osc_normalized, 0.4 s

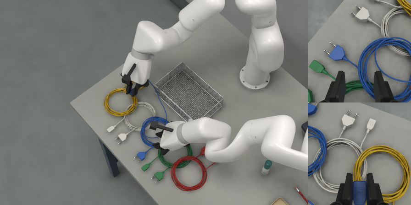R 553 -474 126, 48 32 -82, 55 -83 0, 17. L 560 -242 96, 44 -45 -78, -71 -70 0, 37. Camera 889 448 1880, -19 -42 -89, -87 49 -4

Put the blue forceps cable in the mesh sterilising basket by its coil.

[0.000, 0.001, 0.000, 0.000, 0.000, 0.000, 1.00, 0.016, -0.105, -0.132, 0.016, 0.007, 0.221, -0.64]
